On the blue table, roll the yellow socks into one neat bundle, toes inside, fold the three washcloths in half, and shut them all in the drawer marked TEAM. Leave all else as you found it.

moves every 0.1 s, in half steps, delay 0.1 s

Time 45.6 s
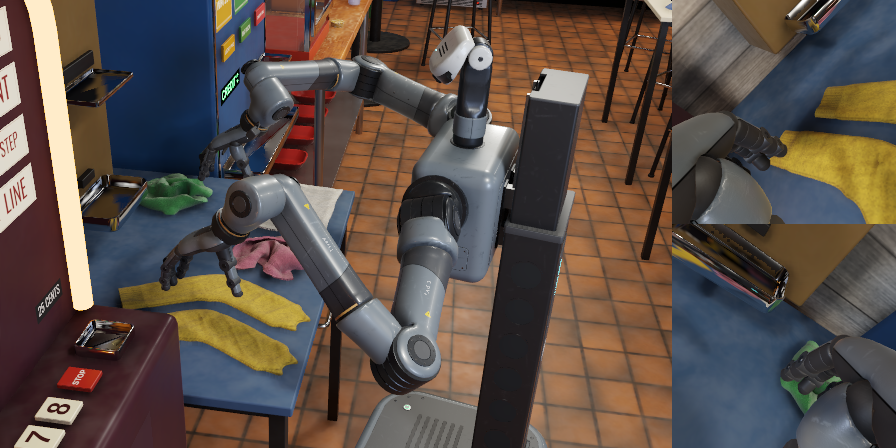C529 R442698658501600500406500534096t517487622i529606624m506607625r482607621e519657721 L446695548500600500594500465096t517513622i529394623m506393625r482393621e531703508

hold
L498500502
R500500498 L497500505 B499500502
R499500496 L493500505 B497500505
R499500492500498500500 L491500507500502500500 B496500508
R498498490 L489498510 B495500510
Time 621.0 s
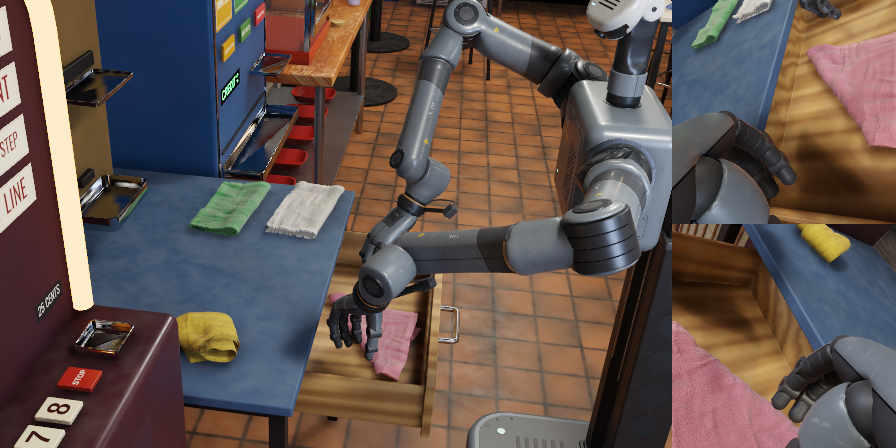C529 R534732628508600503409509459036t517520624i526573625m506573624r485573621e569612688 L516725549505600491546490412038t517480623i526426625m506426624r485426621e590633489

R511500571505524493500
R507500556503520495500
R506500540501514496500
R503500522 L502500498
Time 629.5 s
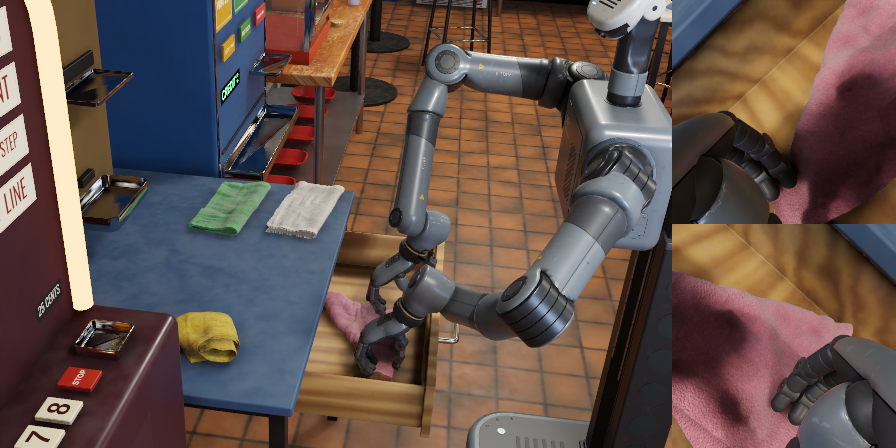C529 R537763631518598498402518509031t517523623i526571625m506570624r485571621e559635675 L530761584513599498597487479031t517477623i526429624m506429624r485429621e577673502

R494502503501500508500 L498504502501498504500
R496502503501500506500 L498504502501498504500
R496502501501500504500i500500501 L498504502m500499500
L498504502500500502500
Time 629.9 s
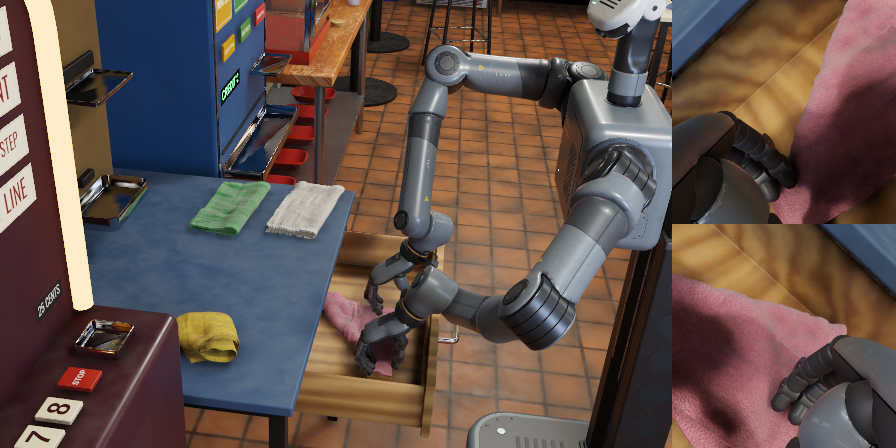C529 R536763632513599499401513508031t517523623i526571625m506570624r485571621e559636675 L530761585509600498598491481031t517477623i526430625m506430624r485429621e577674502

hold
hold
R500502500500500502500i500501499 L500504500500502502500
R500502500501500506500 L502506500501504504500
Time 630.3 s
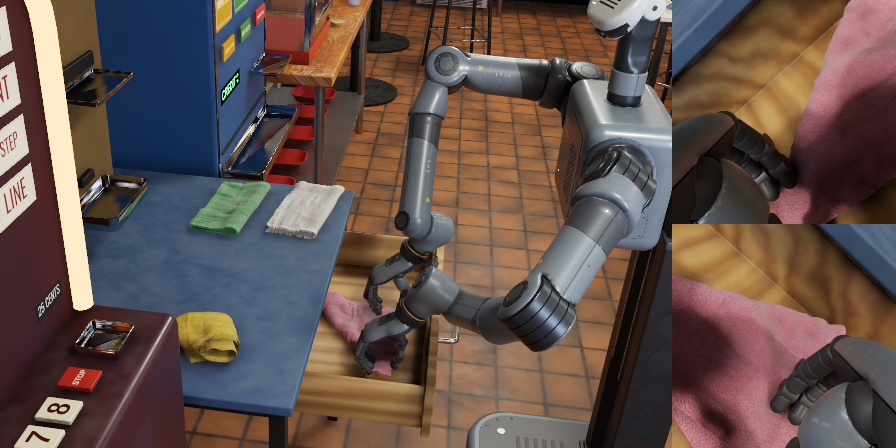C529 R536763632512599499401512509031t517523623i526570625m506570624r485571621e559636675 L529761585508600499598492481031t517477623i526429625m506429624r485429621e578674502

R502502500501500506500 L502506500501504506500
R502502500501500508500 L502506498501504508500
R502504500499500508500 L502506498502506510500
R502504500499500508500 L502508498504506510500m500500501e507502495
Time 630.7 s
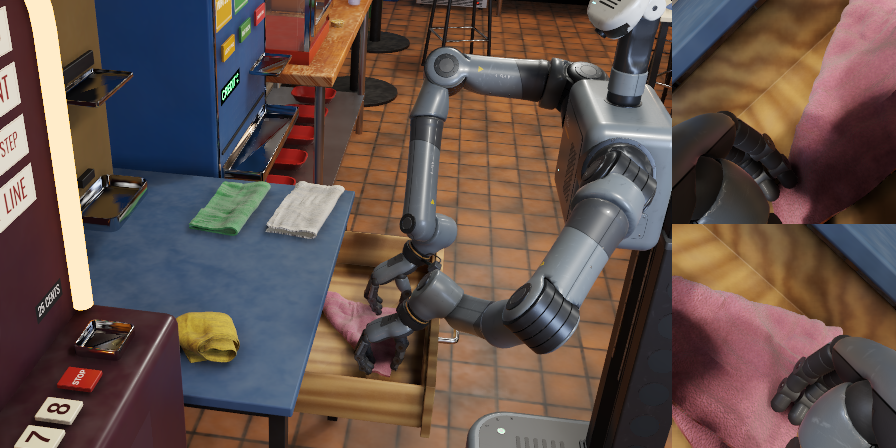C529 R536764632507600500401507509031t517523623i526571624m506570624r485571621e559638675 L529762585502600499597498477031t517477623i526429625m506429624r485429621e580675500

R502502500501500508500 L500508498503506508500
R502502500501500506500 L500506498501504506500
Ri500500501m500500501
L500506500m500499500
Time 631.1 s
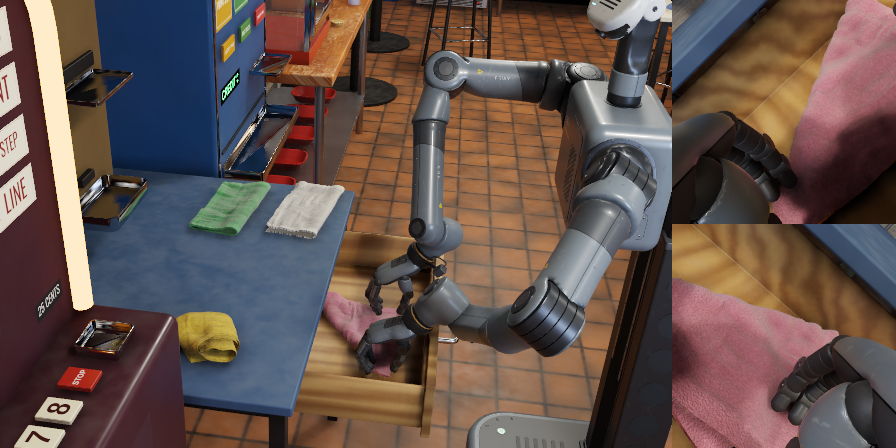C529 R536764632502600500400502509031t517523623i526571624m506571624r485571621e559639675 L529762584496600501596505474031t517477623i526429625m506430625r485429621e581675500

hold
hold
R496502501t500502501i500495500m500497500r500497500 L498506500t500498500i500502500m500503500r500503500
R494502501t500504500i499493499m500494499r500495500 L494506501t500495500i500505500m500505500r500505500
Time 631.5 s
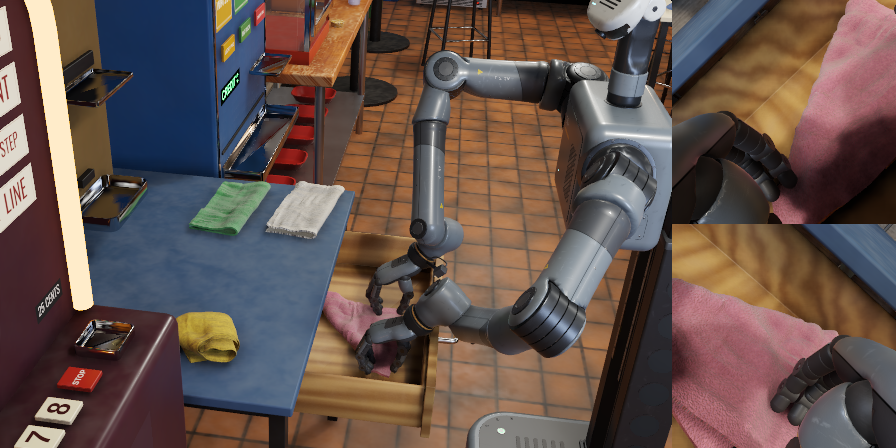C529 R536764632501600500400501509030t517523623i526570625m506570625r485570621e559639675 L529762584495600501596505474030t517477623i526430625m506430625r485429621e581675500

R494504501i499493499 L494504501m500505500r500505500
R494504501t500505500i499493500m500495500r500495500 L494504501t500496500i500505500m500505500r500505500
R494502501t500504500m500496500r500495500 L496506501t500496500i500505500m500505500r500505500
Rt500504500i500495500m500496500r500495500 L496506501i500505500m500505500r500505500
